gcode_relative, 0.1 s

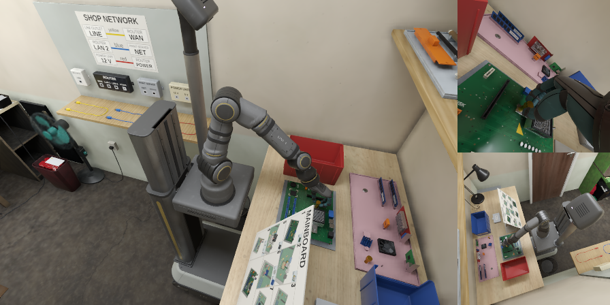R 458 44 72, 0 -1 -100, 98 -20 1, 12, tips 13 26 105, 21 51 106, 6 51 106. Base. Camera 313 -545 839, -25 68 -69, 95 32 -3

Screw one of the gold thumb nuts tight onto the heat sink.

G91 G1 X0.3 Y0.0 Z0.1 A0.3 B-0.1 C-9.3 S0.0
M100 (thumb) 0.6 1.8 -1.5
M100 (index) -0.8 -0.1 -1.2
M100 (middle) 0.0 0.7 -1.2
